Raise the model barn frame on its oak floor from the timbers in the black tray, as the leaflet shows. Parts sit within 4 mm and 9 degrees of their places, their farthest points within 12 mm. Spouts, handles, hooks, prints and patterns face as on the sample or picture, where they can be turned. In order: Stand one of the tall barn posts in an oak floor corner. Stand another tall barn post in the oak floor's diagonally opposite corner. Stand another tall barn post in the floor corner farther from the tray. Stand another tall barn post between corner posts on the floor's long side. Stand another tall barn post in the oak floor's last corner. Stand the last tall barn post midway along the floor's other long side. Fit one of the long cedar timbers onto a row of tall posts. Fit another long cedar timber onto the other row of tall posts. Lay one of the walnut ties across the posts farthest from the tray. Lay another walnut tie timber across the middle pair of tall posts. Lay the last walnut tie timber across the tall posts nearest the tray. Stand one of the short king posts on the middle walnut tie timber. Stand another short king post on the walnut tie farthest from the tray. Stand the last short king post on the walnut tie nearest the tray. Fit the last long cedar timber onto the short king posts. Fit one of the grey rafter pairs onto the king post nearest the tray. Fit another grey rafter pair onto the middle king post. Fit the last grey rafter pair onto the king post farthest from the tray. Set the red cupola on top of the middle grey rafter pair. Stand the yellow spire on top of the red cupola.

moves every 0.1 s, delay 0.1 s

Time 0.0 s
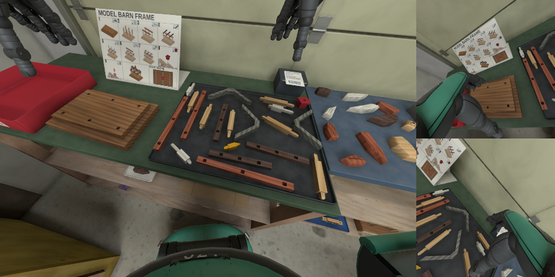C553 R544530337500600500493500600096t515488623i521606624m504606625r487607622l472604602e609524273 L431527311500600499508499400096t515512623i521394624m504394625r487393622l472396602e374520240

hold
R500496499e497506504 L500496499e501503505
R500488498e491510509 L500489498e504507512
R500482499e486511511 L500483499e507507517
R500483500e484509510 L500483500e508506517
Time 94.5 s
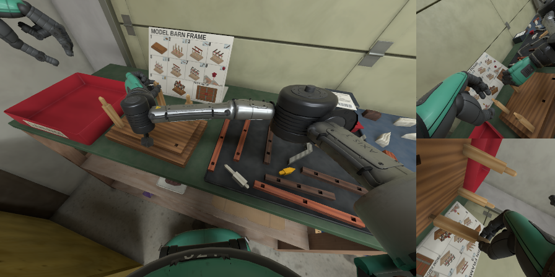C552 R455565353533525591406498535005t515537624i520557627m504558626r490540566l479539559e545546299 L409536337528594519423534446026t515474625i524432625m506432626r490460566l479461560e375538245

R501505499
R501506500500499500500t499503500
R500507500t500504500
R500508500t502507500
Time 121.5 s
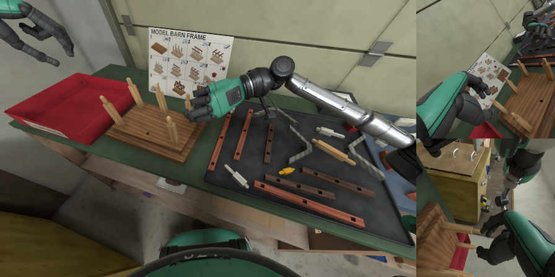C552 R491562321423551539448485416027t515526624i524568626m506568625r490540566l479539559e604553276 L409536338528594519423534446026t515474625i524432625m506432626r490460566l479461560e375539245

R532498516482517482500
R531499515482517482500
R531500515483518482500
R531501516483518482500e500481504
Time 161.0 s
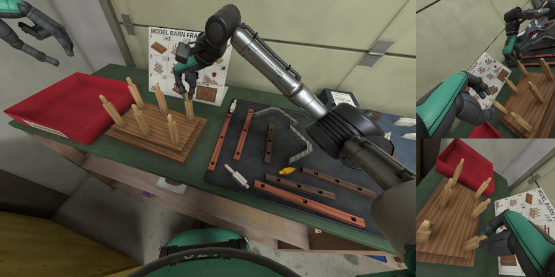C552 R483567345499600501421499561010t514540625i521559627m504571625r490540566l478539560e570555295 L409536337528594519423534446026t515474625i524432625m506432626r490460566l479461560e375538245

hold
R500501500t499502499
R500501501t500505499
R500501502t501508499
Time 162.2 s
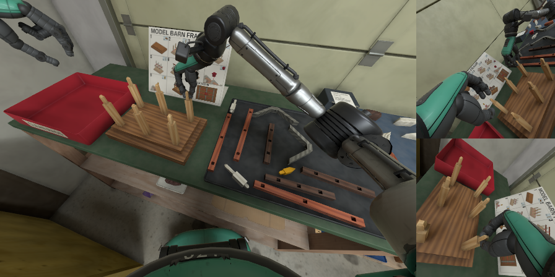C552 R483568347500600500421500561009t512541624i521559626m504571625r490540566l478539560e569555295 L409536337528594519423534446026t515474625i524432625m506432626r490460566l479461560e375538245

R501501498
R502501498
R502501498
hold
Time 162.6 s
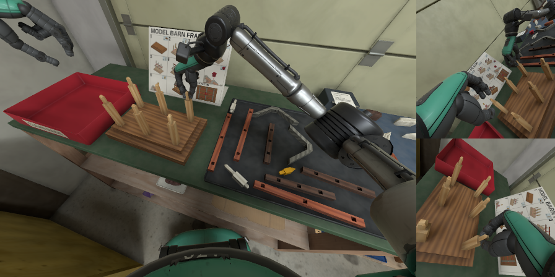C552 R484568346500600500421500561008t512542624i521560627m504571625r490540566l478539560e569555295 L409536337528594519423534446026t515474625i524432625m506432626r490460566l479461560e375538245

hold
hold
Rt501498500i500494498
Rt500501500i500500501
Rt500499500i500501500m500501500
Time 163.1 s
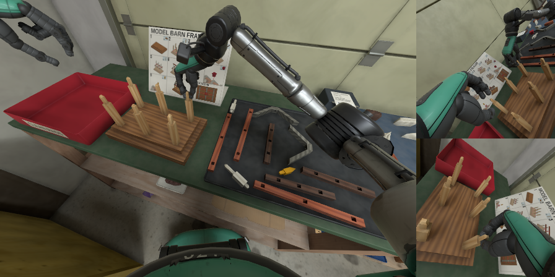C552 R484568346500600500421500561009t512542624i521560627m504571625r490540566l478539560e570555295 L409536337528594519423534446026t515474625i524432625m506432626r490460566l479461560e375538245

Ri499502500m500502500
Rt500499499i499503499m500503500
Rt500498500m500504500
Rt502485500i500509499m501509500
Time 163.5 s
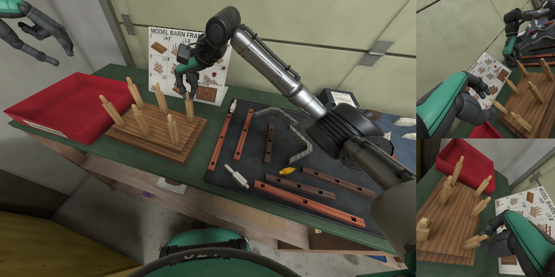C552 R484568346500600500421500561013t511540624i521562627m504573625r490540566l478539560e570555295 L409536337528594519423534446026t515474625i524432625m506432626r490460566l479461560e375538245

Rt503482501i502510499m501511500
Ri503508499m502507500
Rm501501500
Rt501497500m501497500
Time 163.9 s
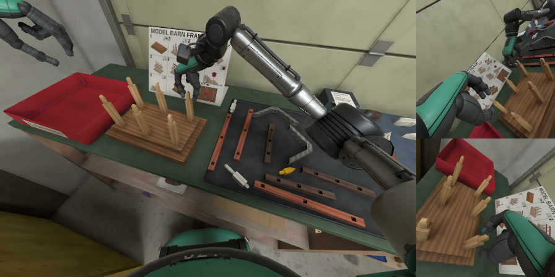C552 R484568346500600500421500561039t514524624i522572626m505583625r490540566l478539560e570555295 L409536337528594519423534446026t515474625i524432625m506432626r490460566l479461560e375538245

Ri501500500m501496500
Rm501496500
Ri500499500m500496500
Rm500495500
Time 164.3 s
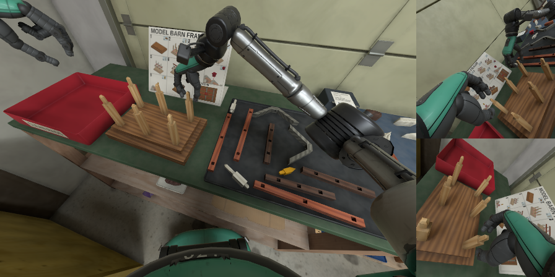C552 R484568346500600500421500561040t515522624i524573625m507580625r490540566l478539560e570555295 L409536337528594519423534446026t515474625i524432625m506432626r490460566l479461560e375538245

Rm500495500
Rm500495500
Rm500497500
R500496500 L496497499
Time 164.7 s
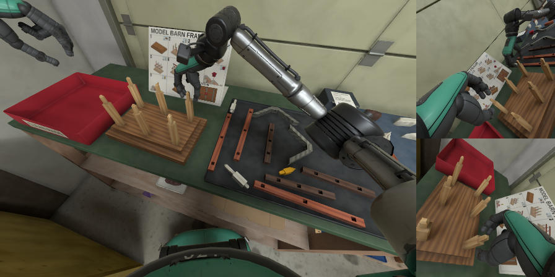C552 R484568346500600500421500561037t515521624i523572625m506574625r490540566l478539560e570555295 L409536337528594519423534446026t515474625i524432625m506432626r490460566l479461560e375538245

R500490500 L487493499
R504481498500498500500 L476490499
R511474497500496500500 L466489499
R525478494501492501500 L459492498
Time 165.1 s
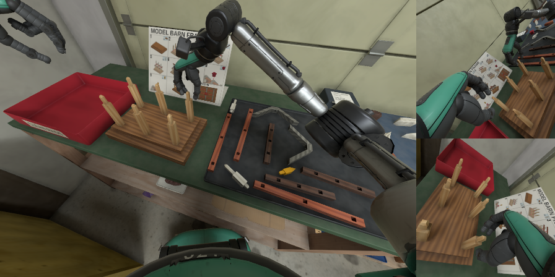C552 R484564345500600500420501561036t515521624i523572625m506572625r490540566l478539560e569554295 L404533337528594519423534446026t515474625i524432625m506432626r490460566l479461560e375538246

R542493489500487501500 L457497498
R553508486500484500500 L463504498
R554517487500484500500 L474510499
R544528489500486500500 L485511499
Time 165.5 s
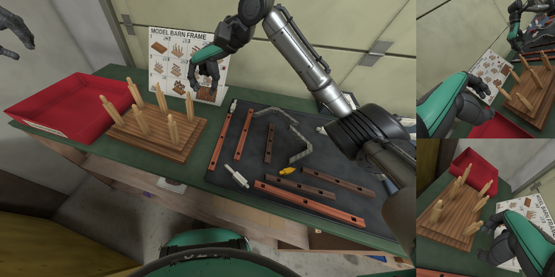C552 R499560342500600501412499547036t515521624i523572625m506572625r490540566l478539560e581554291 L388532337529594519423535446026t515474625i524432625m506432626r490460566l479461560e376536249

R530543492499490500500e529516475
R518555495499494500500
R512560497499497500500
R508554498500498500500
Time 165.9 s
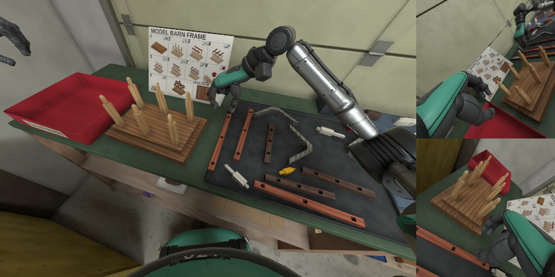C552 R513576338499600501406499534036t515521624i523572625m506572625r490540566l478539560e593561281 L384535337528594519423534446026t515474625i524432625m506432626r490460566l479461560e376536249

R505542498500498499500
R503526499
R501512499
hold
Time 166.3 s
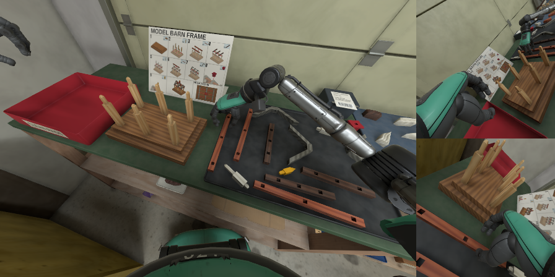C552 R515594337500600500405500531036t515521624i523572625m506572625r490540566l478539560e595567275 L384535337528594519423534446026t515474625i524432625m506432626r490460566l479461560e376536249

hold
hold
R500504500t500504500i500496500m500496500
R500509500501501500500t501507499i500497499m500497499r500500499l501500499
R499514500t500502500i500498500m500498500r499500500l501500500
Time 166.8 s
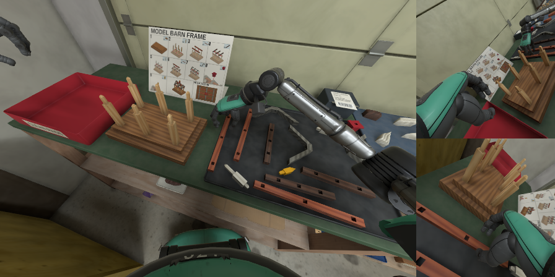C552 R515595337500600501405500531035t515522624i523571625m506572625r490540566l478539560e596567275 L384535337528594519423534446026t515474625i524432625m506432626r490460566l479461560e376536249

R500515500t500504499i500498499m500498499r500500499
R500513500t501512497i500494499m500494498r500500498l500500498
R501509499t500501500i501500500m500499500r501500500l500500499
R506505497t500507499i500497500m500497500r500500499l500500499
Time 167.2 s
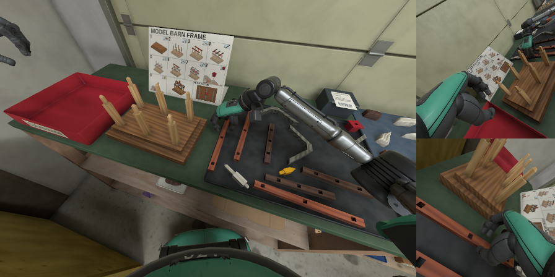C552 R515601338500600501405500532024t515529623i523567624m506567624r490540565l479539559e596569273 L384535337528594519423534446026t515474625i524432625m506432626r490460566l479461560e376536249

R513502496t499493502i500502501m500502502r500500501l500500501
R517500495
R515500495r500500501
R509503497m500501500
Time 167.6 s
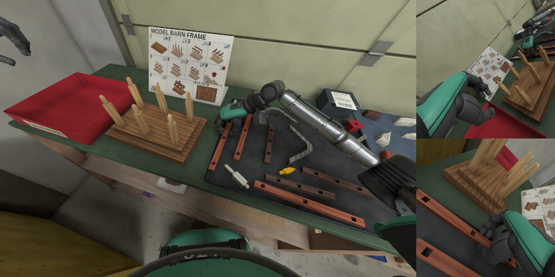C552 R519602336500600501405500532024t515528624i524567625m506567625r490540565l479539559e599569271 L384535337528594519423534446026t515474625i524432625m506432626r490460566l479461560e376536249

R502506499
R499505500
hold
hold
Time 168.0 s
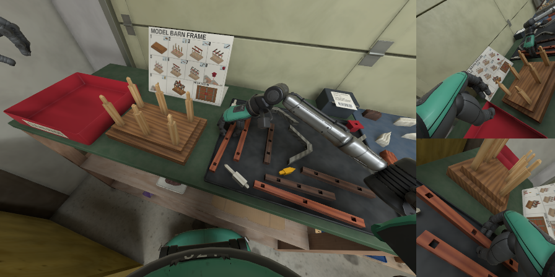C552 R521604335500600501405500532027t515526624i524567625m506568625r490540566l478539559e600569269 L384535337528594519423534446026t515474625i524432625m506432626r490460566l479461560e376536249

hold
Rt501512500i498495500m498493500
hold
Rt501511500i498495500m498493500
Rt501512498i499494500m499495499
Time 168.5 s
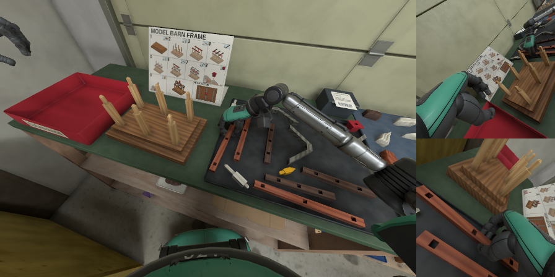C552 R521604335500600501405500532017t515532625i522565626m505563626r490540566l478539559e600569269 L384535337528594519423534446026t515474625i524432625m506432626r490460566l479461560e376536249

Rt502518496i499494500m499492498
Rt502522494m499491498
Rt501523493i499493499m500490497
Rt501523493i499492499m501489496
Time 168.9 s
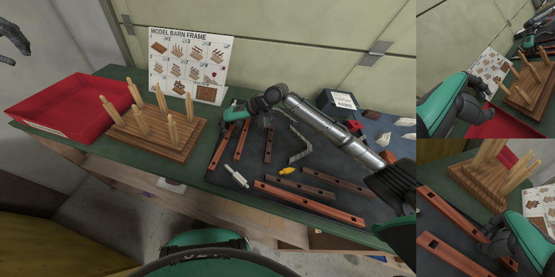C552 R521604335500600501405500532015t515535626i521566627m502563627r490540566l478539559e600569269 L384535337528594519423534446026t515474625i524432625m506432626r490460566l479461560e376536249

Rt500522493m502488495
hold
hold
R500495500
R500487500
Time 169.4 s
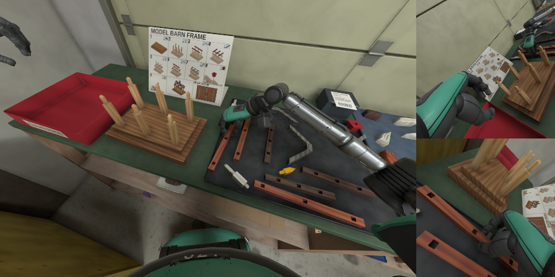C552 R521604335500600501405500532015t515535626i521566628m503564627r490540566l478539559e600569269 L384535337528594519423534446026t515474625i524432625m506432626r490460566l479461560e376536249

R500478500
R500471500
R498463501500502501500
R495457502499504500500
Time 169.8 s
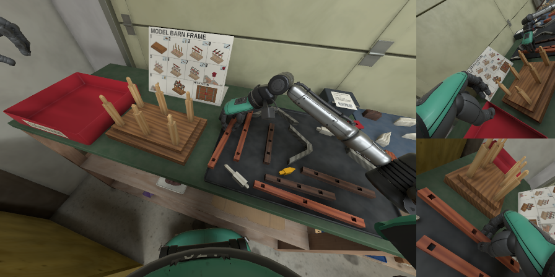C552 R521594335500600501405500532015t515535626i521566628m503564627r490540566l478539559e600567271 L384535337528594519423534446026t515474625i524432625m506432626r490460566l479461560e376536249

R492450503499506500500
R489446503500508500500
R485445504500511500500e487480522
R481446505500514500500e482478525
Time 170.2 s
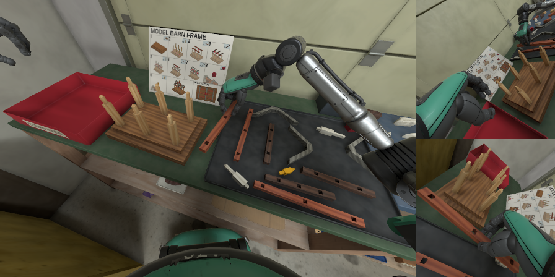C552 R517574337500600501409499541015t515535626i521566628m503564627r490540566l478539559e598562277 L384535337528594519423534446026t515474625i524432625m506432626r490460566l479461560e376536249

R474450508500518500500e475478528
R467457509500523500500
R462467511500526500500
R460475511500528500500
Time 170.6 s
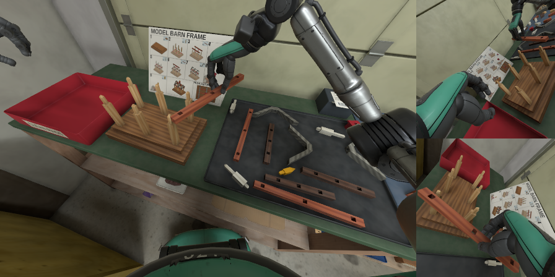C552 R506555340500600501424500565015t515535626i521566628m503564627r490540566l478539559e588553288 L384535337528594519423534446026t515474625i524432625m506432626r490460566l479461560e376536249

R460483511500529500500
R460487511501529500500
R460492511501529499500
R460495511500529499500
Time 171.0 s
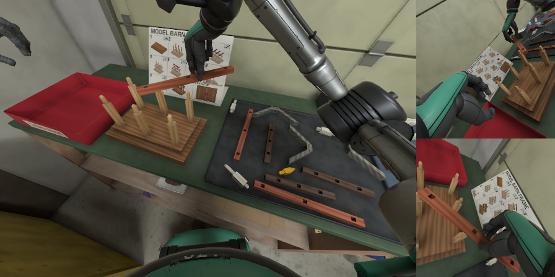C552 R490548345500600500455500589015t515535626i521566628m503564627r490540566l478539559e571545297 L384535337528594519423534446026t515474625i524432625m506432626r490460566l479461560e376536249

R459498511500529500500e453474508
R459502511500529500500e454467504
R460508512501529500500e452466499
R462513511501528500500e449471494
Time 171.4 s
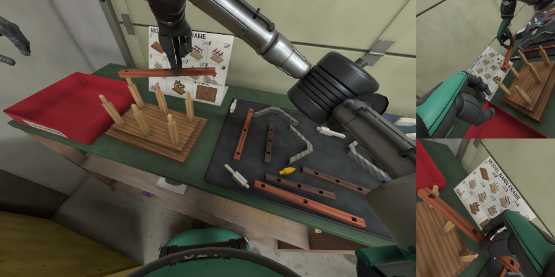C552 R473548350501600499495501600015t515535626i521566628m503564627r490540566l478539559e551534301 L384535336528594519423534446026t515474625i524432625m506432626r490460566l479461560e376536249

R469517509501523500500e455480492
R477518507500517500500e465488491
R488512504500509501500e481494495
hold
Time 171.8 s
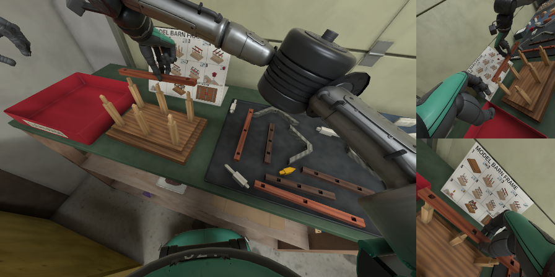C552 R462554353502600499524500597015t515536626i521566628m503564627r490540566l478539559e533526298 L384535337528594519423534446026t515474625i524432625m506432626r490460566l479461560e377536249

R501500500
R501499500500500500500
hold
hold
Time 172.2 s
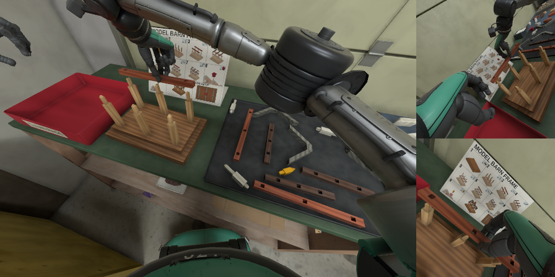C552 R461555354501600499525500597015t515535626i521566628m503564627r490540566l478539559e531525297 L384535337528594519423534446026t515474625i524432625m506432626r490460566l479461560e376536249

hold
R501501499501500500500
R501502499502500501500e503498502
R500503499502499501500e505497502
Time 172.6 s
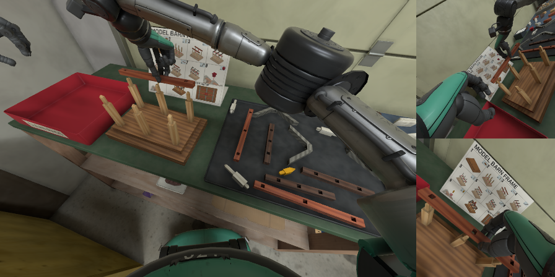C552 R461555353501600500525499597015t515535626i521566628m503564627r490540566l478539559e532525297 L384535337528594519423534446026t515474625i524432625m506432626r490460566l479461560e376536249

R500504500502499501500e508496501
R500505499503499501500e506497502
R500504499503499501500e507497501
R500504499503499501500e506498501
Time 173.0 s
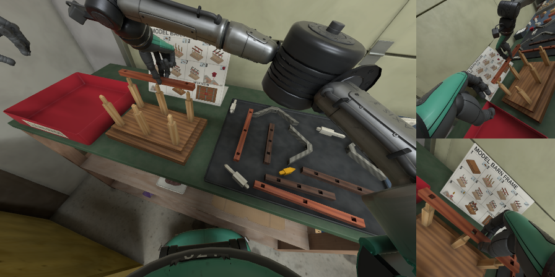C552 R461557353500600504524496597015t515535626i521566628m503564627r490540566l478539559e534523298 L384535336528594519423534446026t515474625i524432625m506432626r490460566l479461560e376536249

R500504500503500501500e507496500
R500505500502500501500e503498501
R500505500e503495500
R501504500e502495500
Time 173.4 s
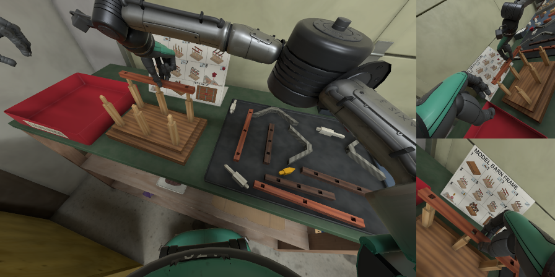C552 R461559354498600507524493597015t515535626i521566628m503564627r490540566l478539559e536523298 L384535337528594519423534446026t515474625i524432625m506432626r490460566l479461560e376536249

R501504500e501496500
R501504499e502499500
R500503500
hold
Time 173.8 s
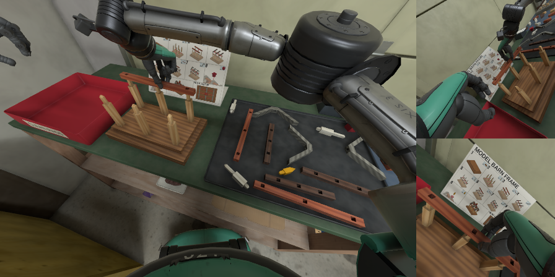C552 R461561354498600507524493597015t515536626i521566628m503564627r490540566l478539559e537521298 L384535337528594519423534446026t515474625i524432625m506432626r490460566l479461560e376536249

hold
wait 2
R500501500
R500502500
R500504500
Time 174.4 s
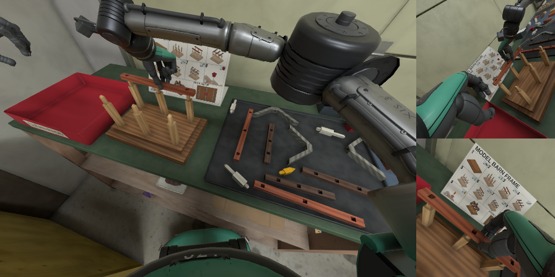C552 R461561354498600507524493597015t515535626i521566628m503564627r490540566l478539559e537521298 L384535337528594519423534446026t515474625i524432625m506432626r490460566l479461560e376536249

R500505500
R501506499
R501506499
R501506500
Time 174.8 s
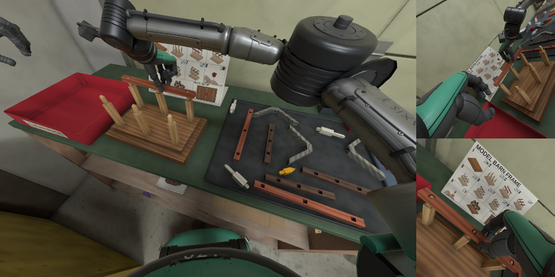C552 R461564354498600507524493597015t515536626i521566628m503564627r490540566l478539559e537522298 L384535337528594519423534446026t515474625i524432625m506432626r490460566l479461560e376536249

R500506500
R500507500
R499508500
R498508500
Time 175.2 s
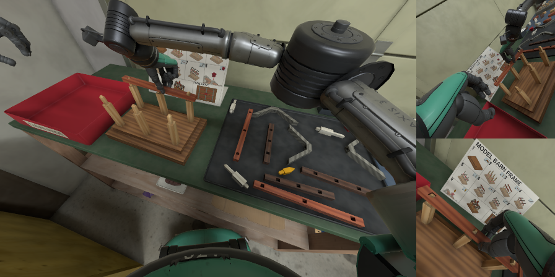C552 R461565354498600507524493597015t514536626i520566628m503564627r490540566l478539559e537523299 L384535337528594519423534446026t515474625i524432625m506432626r490460566l479461560e376536249

R499499501
R499499501
hold
hold
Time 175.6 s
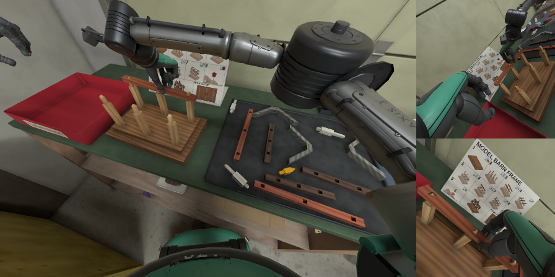C552 R462566354498600507524493597015t514535626i520566628m503564627r490540566l478539559e538524299 L384535337528594519423534446026t515474625i524432625m506432626r490460566l479461560e376536249

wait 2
R498500499t498504499i500493499m501491497
Rt499501500i500498500m500497499
Rt500499500i500501500m500501500
Ri500502500m500502500
Rt501500500i499503500m500502500
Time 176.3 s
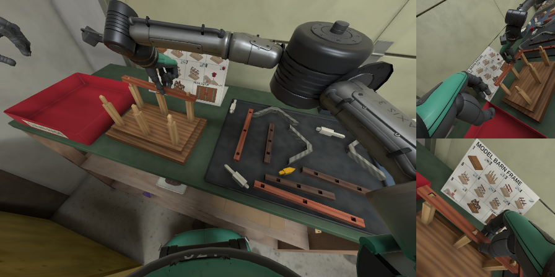C552 R461565354498600507524493597017t514533627i520566628m503564627r490540566l478539559e537524299 L384535337528594519423534446026t515474625i524432625m506432626r490460566l479461560e376536249

Rt501499500m500502500
Rt500494499i500504499m500505499
Rt500490498i502506498m501509498
Rt500488498i503507498m502510498
